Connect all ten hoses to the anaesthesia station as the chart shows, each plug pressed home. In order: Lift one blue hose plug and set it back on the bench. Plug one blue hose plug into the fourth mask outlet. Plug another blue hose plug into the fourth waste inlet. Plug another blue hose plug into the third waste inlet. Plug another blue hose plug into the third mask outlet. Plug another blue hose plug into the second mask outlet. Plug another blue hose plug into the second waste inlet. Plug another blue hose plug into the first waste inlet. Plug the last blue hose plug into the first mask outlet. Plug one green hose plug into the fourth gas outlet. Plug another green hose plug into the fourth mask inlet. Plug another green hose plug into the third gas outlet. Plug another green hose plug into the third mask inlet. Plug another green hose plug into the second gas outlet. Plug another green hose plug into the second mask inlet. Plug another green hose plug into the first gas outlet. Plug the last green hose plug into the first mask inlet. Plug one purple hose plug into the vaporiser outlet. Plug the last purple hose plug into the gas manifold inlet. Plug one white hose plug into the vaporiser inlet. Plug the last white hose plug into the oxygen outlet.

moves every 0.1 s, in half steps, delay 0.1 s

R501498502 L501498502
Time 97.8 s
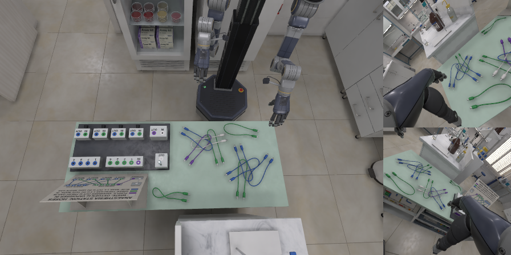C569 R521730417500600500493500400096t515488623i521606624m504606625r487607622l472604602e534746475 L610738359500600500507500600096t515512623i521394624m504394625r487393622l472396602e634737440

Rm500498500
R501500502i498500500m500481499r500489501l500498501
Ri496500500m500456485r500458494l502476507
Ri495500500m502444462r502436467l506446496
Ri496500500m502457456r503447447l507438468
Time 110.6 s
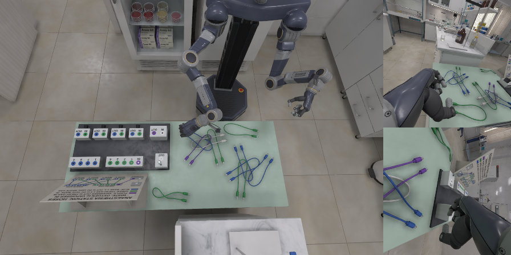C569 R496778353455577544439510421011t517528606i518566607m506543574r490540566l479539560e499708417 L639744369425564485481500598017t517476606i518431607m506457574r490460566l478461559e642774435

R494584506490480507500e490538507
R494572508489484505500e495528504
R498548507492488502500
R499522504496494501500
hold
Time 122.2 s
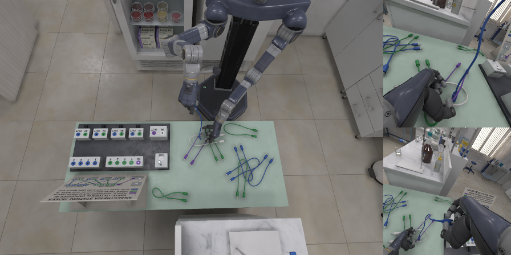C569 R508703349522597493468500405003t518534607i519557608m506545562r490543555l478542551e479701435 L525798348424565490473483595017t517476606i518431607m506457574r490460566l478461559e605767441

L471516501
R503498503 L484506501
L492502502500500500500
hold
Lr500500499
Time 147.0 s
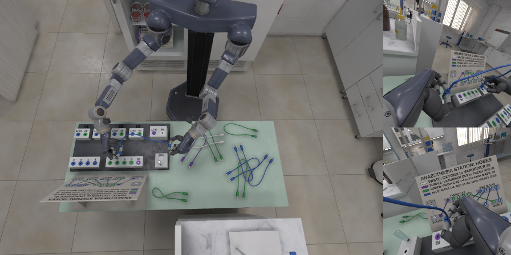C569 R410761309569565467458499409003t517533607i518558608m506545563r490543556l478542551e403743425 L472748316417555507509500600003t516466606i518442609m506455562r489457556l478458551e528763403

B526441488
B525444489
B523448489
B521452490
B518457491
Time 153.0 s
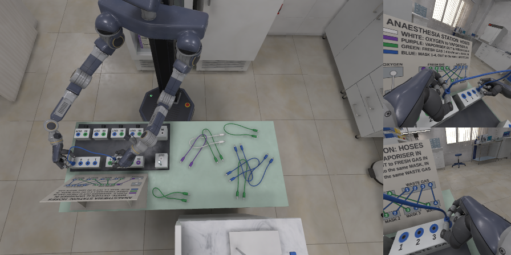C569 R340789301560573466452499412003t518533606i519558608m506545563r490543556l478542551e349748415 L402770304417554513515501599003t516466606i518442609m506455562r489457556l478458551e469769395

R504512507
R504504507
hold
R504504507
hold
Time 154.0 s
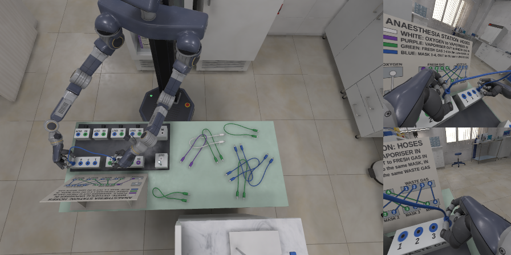C569 R340790302559573467452500412003t519534607i521558609m506545563r490543556l478542551e349748415 L402770304417554513515500599003t516466606i518442609m506455562r489457556l478458551e469769395

R494486510t500496500i499503500
R486478512t500495500i499504500
R490482507t500495499i499508498m500499505r500499502l500499502
Rt499497500i499506499m500499506r500498506l501498505
R504496503m500500506r500499504l500499504
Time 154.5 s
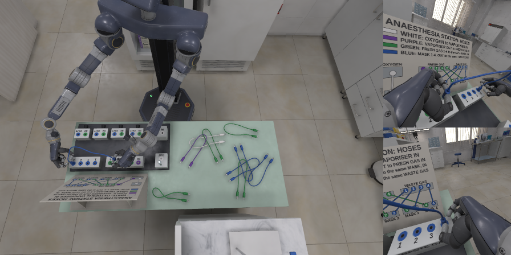C569 R338787303560573467452500412012t518528606i518566608m506544565r490542557l478541552e347748417 L402770304417554513515500599003t516466606i518442609m506455562r489457556l478458551e469769395

Rm500500506r500499503
Rm500500506r500500502l500500502
R500494504l500500503
R489480510r500500502l500500502
R481460519r500500502l500500502
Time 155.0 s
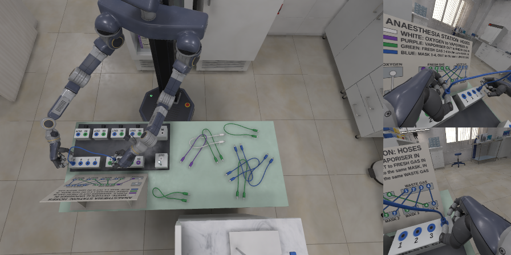C569 R338786304560573467452500412014t517527607i518567608m506544574r490541562l478540557e347748417 L402770304417554513515500599003t516466606i518442609m506455562r489457556l478458551e469769395

R491438534499500498500r500500502l501500501
R508424545r500500502 L499498503
R523422551499500498500e469500553 L481498515
R529422550498500496500l500499501e471496549 L459498529
R531422551498500496500r500499501l500499501e477496542 L438500542
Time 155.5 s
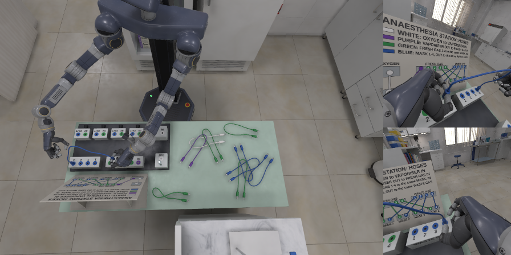C569 R338768314560572466451499413014t517527607i518567608m506544574r490541565l479540559e340748428 L399770306417554513515500599003t516466606i518442609m506455562r489457556l478458551e468769396

R533424550498500496500e481494537 L424498549501500497500
R535424549500498496500 L420498554
R534424548500498496500 L421498553
R534422548498500496500 L421500551
R535422549498500496500 L419498552
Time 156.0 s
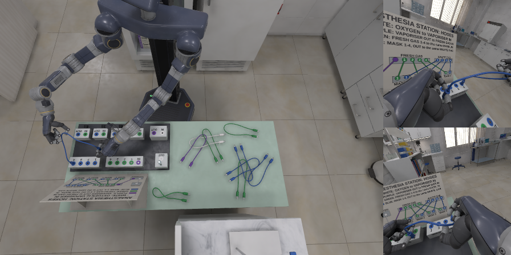C569 R347747327562570465451500413014t517527607i518567608m506544574r490540566l478539560e335746439 L378770319418555513515500599003t516466606i518442609m506455562r489457556l478458551e462769402

R533424550498498496500e483478523 L420498554499498498500
R532424549498498496500e482472521 L420498554
R532422549498500496500 L419496552
R535422549498500496500 L421500551
R535424549 L421502553499500498500
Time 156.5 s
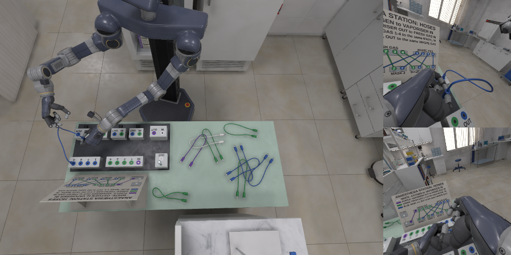C569 R356726341564567463450499413014t517527607i518567608m506544574r490540566l478539560e331740446 L354770334418556512515500599003t516466606i518442609m506455562r489457556l478458551e454765408

R533426550500498496500 L423508552
R533424550e485462510 L433528544
R531426547498500496500e485456510 L451548535
R528442535 L476550519
R520462526 L495542507
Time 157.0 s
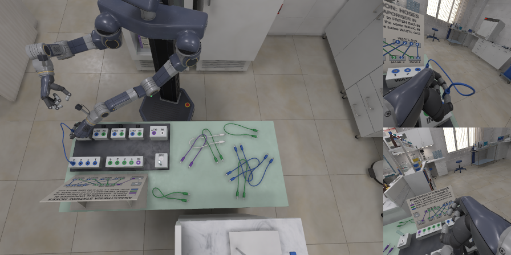C569 R364706354566565462450500413014t517527607i518567608m506544574r490540566l478539560e327730449 L336778346419557512515500599003t516466606i518442609m506455562r489457556l478458551e446759411

R512480514 L504524500
R505492504 L504508500
hold
hold
hold
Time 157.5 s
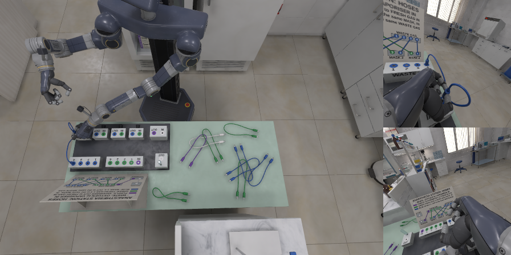C569 R366702356566565462450500413014t517527607i518567608m506544574r490540566l478539560e326727449 L336783346419557512515500599003t516466606i518442609m506455562r489457556l478458551e446759411

hold
hold
L503506501499502498500
L502514499
L502512499499500498500
L503510501
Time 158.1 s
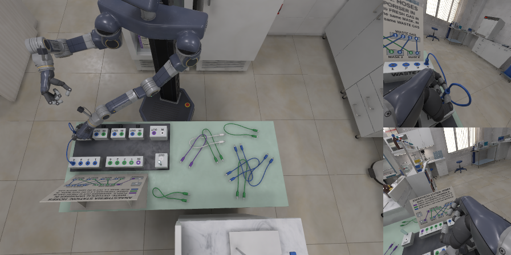C569 R366703356566565462451500413014t517527607i518567608m506544574r490540566l478539560e326727449 L336785345419558513516500599003t516466606i518442609m506455562r489457556l478458551e446759411

L504508503
L504510503
hold
hold
hold
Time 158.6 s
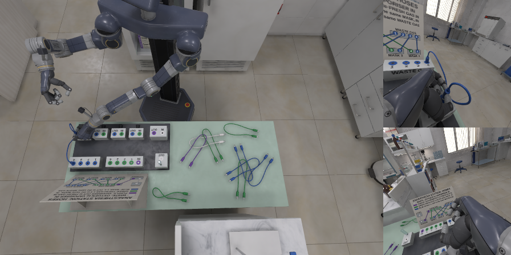C569 R366702356566565462451500413014t517527607i518567608m506544574r490540566l478539560e326727449 L336787346420558512515501599003t517466606i518442609m506455562r489457556l478458551e446759410

L503504501
L503506501t501482490
hold
hold
L503504501499500489500t501484491i504517488
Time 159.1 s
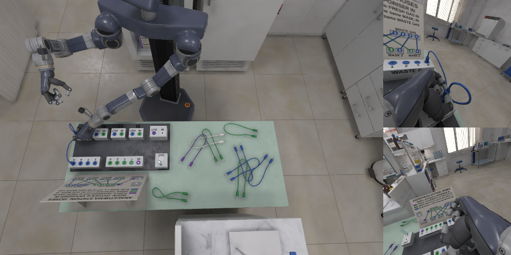C569 R366702356566565462451500413014t517527607i518567608m506544574r490540566l478539560e326727449 L336787346420558512515501599003t517466606i518442609m506455562r489457556l478458551e446759410

L504504503498500479500t500486492i503515490r500500499
L504502503498500474500t500488494i503514492
L505502502496500475500t500489495i502512493
L506502499497500486500t501490495
Li503511493
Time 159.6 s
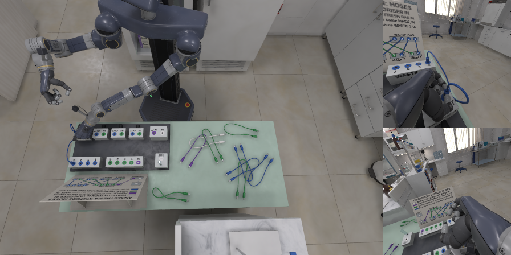C569 R366703356566565462451500413014t517527607i518567608m506544574r490540566l478539560e326727449 L336788346432572510515500599003t516466606i518442609m506455562r490457556l478458551e443754409

Lt500491496i502511494
Li502510494
Li500509495
Lt501492496
Lt501489495i502512493m500500501
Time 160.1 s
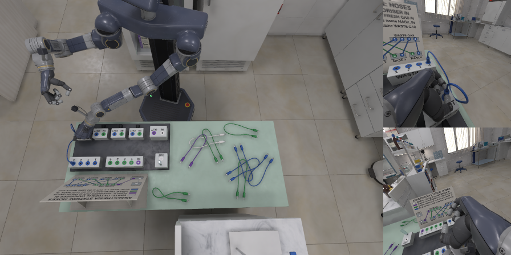C569 R366702356566565462451500413014t517527607i518567608m506544574r490540566l478539560e326727449 L336788345432573510515500599003t516466606i518442609m506455562r490457556l478458551e442753409

L504500503t502484491i504517489r500500501
L502502504t502482489i504518487
L502510504t502481489i504519487
L504518503r500500499
L504524503m500500499
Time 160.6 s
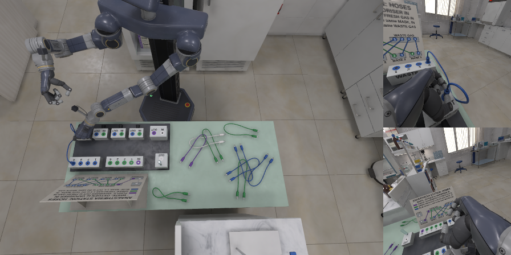C569 R366702356566565462451500413014t517527607i518567608m506544574r490540566l478539560e326727449 L336789346432572510515501599003t516466606i519442609m506455563r490457557l478458551e442753409

L504528503501500497500
L505526502
L505520502t504481490i503518488
L505512502
L505506502
L504504503
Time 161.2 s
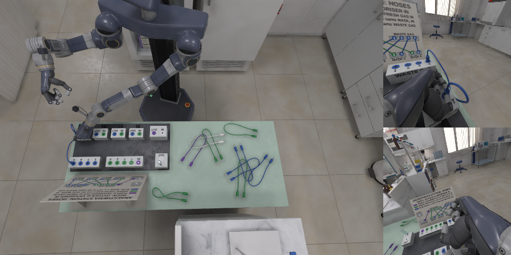C569 R366702356566565462451500413014t517527607i518567608m506544574r490540566l478539560e326727449 L336790346432573510515501599003t516466606i519442609m506455562r490457556l478458551e442753408

hold
hold
hold
L504502503t502487493i502514492
L505498502t501496498i501504498
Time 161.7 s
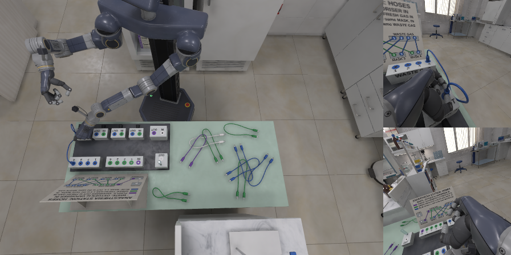C569 R366702356566565462451500413014t517527607i518567608m506544574r490540566l478539560e326727449 L336790346433573510516500599003t516466606i519442609m506455562r490457556l478458551e442753408

Lt500501500i500499500
L504494503t499503501i499497500
L513486500t499504500i499496500
L521478498t499505500i499495500m500500501r500500501
L516482501t500505500i498492499m500501505r500503503l500501501
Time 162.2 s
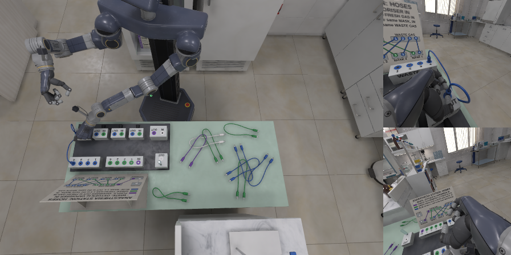C569 R366703356566565462451500413014t517527607i518567608m506544574r490540566l478539560e326727449 L338789345433573510515500599008t516469607i519439609m506455562r490457556l478458551e443754409

L506492503t501503500i498494499m500501506r500502506l501502505
L501496502i499497499m500500506r500501504l500502504
Lm500500506r500500503l501501506
Lm500500505r500500502
Lm500501504r500500502l501501504
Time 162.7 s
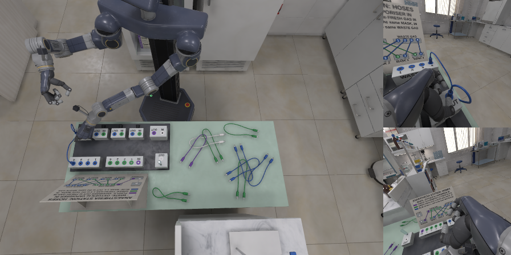C569 R366703356566565462451500413014t517527607i518567608m506544574r490540566l478539560e326727449 L339787345433573510515500599014t517473606i517433608m506456571r490459561l478460556e444756410

Rt499498500i499502500 L512486501t501498500i500502499r500500504
L528466497t501496499i501505498m500501499r500500501l501500500
Rt500498500 L532440497499500498500t500499499i500502499m500500501r500500502l500500501
L524414499500498496500t500497499i500503499m500500499r500500499l500499499
L522402495500494491500t500501501i500499501m500500502r500500502l500500501e478470500
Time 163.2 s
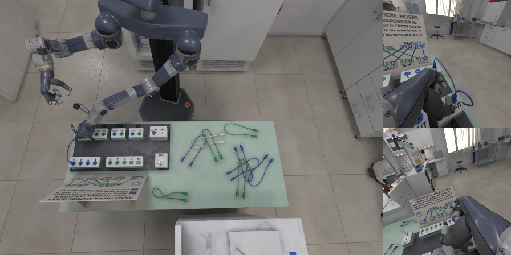C569 R366702356566565462451500413016t517525607i517569608m506544574r490540566l478539560e326727449 L344778344433574510515500599010t517471606i518436607m506457573r490460565l479461559e445758411

L531404486499492485500t500501501i500499501m500500501e472460494
L548422475498490479500
L569450459499486471500
L582474450499484469500
L587490445500484470500
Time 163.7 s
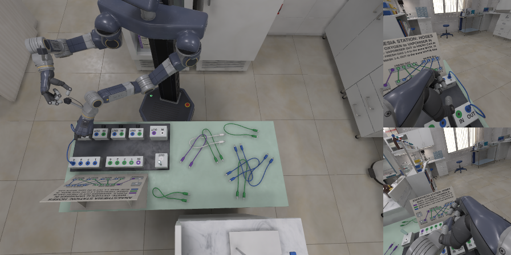C569 R366702356566565462451500413017t517525607i517569608m506544574r490540566l478539560e326727449 L357758337448585503505500600011t517472606i518435608m506457574r490460566l479461560e440750409

L587496447500484470500
L587498447501484468500
L587498450501484468500
L590498453502484470500
L594498460504484469500
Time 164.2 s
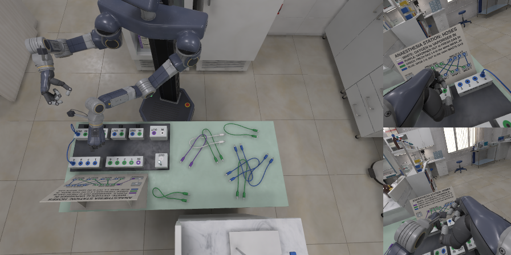C569 R366703356566565462451500413017t517525607i517569608m506544574r490540566l478539560e326727449 L382758321475597497489500599011t517472606i518435608m506457574r490460566l479461560e441746400

L596498468506482468500
L598500476507482469500
L601500485507484471500
L600502493509484470500
L601502494509484470500
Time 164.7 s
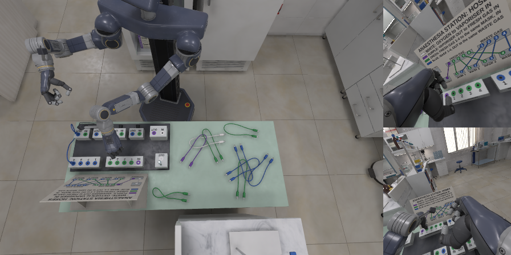C569 R366703356566565462451500413017t517525607i517569608m506544574r490540566l478539560e326727449 L410758314504600501473500596011t517472606i518435608m506457574r490460566l479461560e445745392

L602502496509484470500e517506484
L602502496510484472500
L602502496512484471500
L602502496514484470500
L602504496515484472500
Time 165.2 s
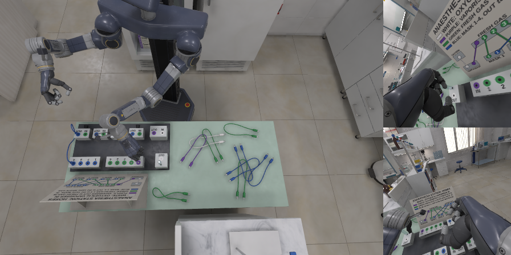C569 R366702356566565462451500413017t517525607i517569608m506544574r490540566l478539560e326727449 L439759312530594514458500591011t517472606i518435608m506457574r490460566l479461560e451747387

L605504497515484472500
L591502497512486476500
L567500499510490484500
L540500499506494490500
L516500501
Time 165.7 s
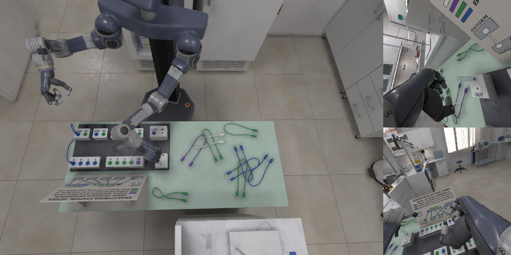C569 R366702356566565462451500413017t517525607i517569608m506544574r490540566l478539560e326727449 L462759311546584529447500585011t517472606i518435608m506457574r490460566l479461560e459749381

hold
L501498502500500500500
hold
hold
B500502501
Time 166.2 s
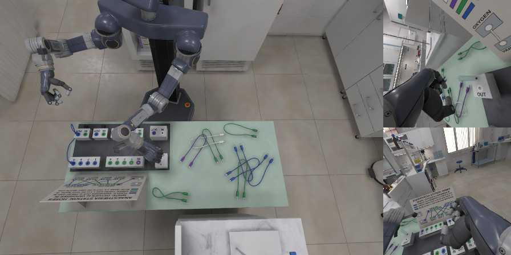C569 R366703356566565462451500413017t517525607i517569608m506544574r490540566l478539560e326727449 L463759311547583530447500585011t517472606i518435608m506457574r490460566l479461560e460749380

B499508503
B498516505
B497525508
L510500502 B496534512
B494541515
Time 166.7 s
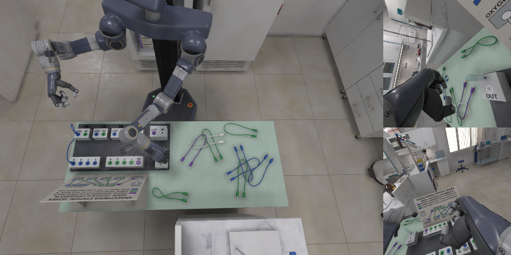C569 R376703353567564464452500412017t517525607i517569608m506544574r490540566l478539560e333727446 L474759310547583530445500584011t517472606i518435608m506457574r490460566l479461560e468749379

B493547517
B493553519
B493558520
B492562522
B491565523
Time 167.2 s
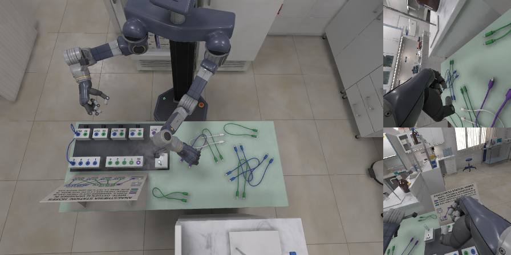C569 R413703345570565469459500409017t517525607i517569608m506544574r490540566l478539560e362727435 L515759309544583534439500579011t517472606i518435608m506457574r490460566l479461560e501749378

B490567524
B490567524
B490567524
B491566523
B491563523
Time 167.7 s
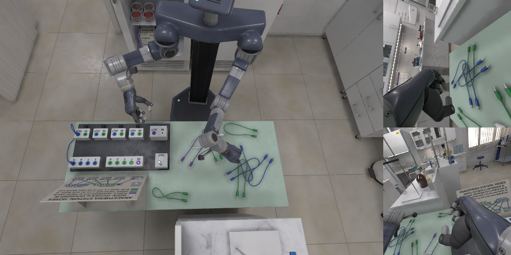C569 R462702338572565475467500405017t517525607i517569608m506544574r490540566l478539560e402727423 L566759312541583538432500573011t517472606i518435608m506457574r490460566l479461560e546749379

B492559522
B492555520
B493550517
B494544515
B496536513
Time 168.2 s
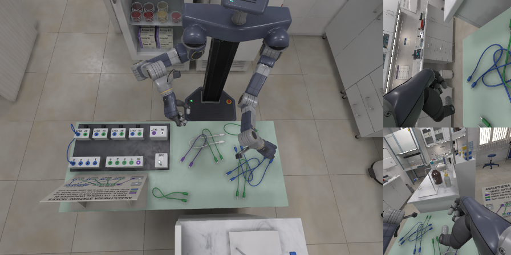C569 R504702336574565481475500403017t517525607i517569608m506544574r490540566l478539560e438727416 L609759318538583541427500568011t517472606i518435608m506457574r490460566l479461560e585749383

B497528510
B498520507
B498512504
hold
hold
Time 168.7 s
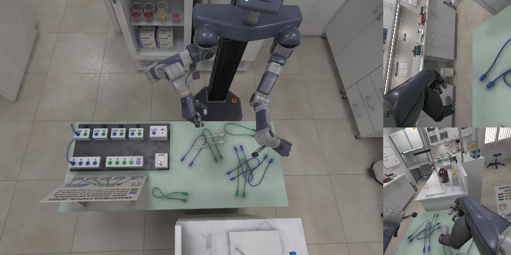C569 R519702336574565483478500403017t517525607i517569608m506544574r490540566l478539560e454727414 L625760321536583542425500566011t517472606i518435608m506457574r490460566l479461560e602749386

R496500503
hold
hold
hold
hold
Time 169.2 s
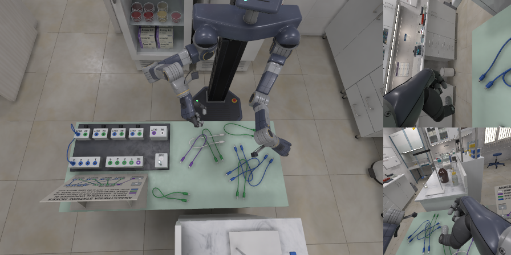C569 R518703336574565483478500403017t517525607i517569608m506544574r490540566l478539560e453727414 L625759321537583542425500566011t517472606i518435608m506457574r490460566l479461560e602749386

hold
L500526502
L500556500
L500582498
L500598498500502500500
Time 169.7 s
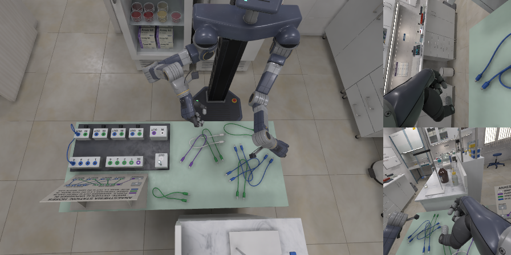C569 R518703336574565483478500403017t517525607i517569608m506544574r490540566l478539560e454727414 L624768321537583542425500566011t517472606i518435608m506457574r490460566l479461560e602752388

L500604498
L500600498
L502580500
L502554502
L500526502
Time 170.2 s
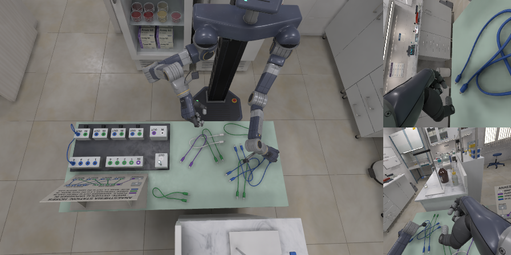C569 R518703336574565483478500403017t517525607i517569608m506544574r490540566l478539560e454727414 L624793320537583542425500566011t517472606i518435608m506457574r490460566l479461560e604758392

hold
hold
hold
L500516500500498500500
L497534496500496500500
L497538496500496500500
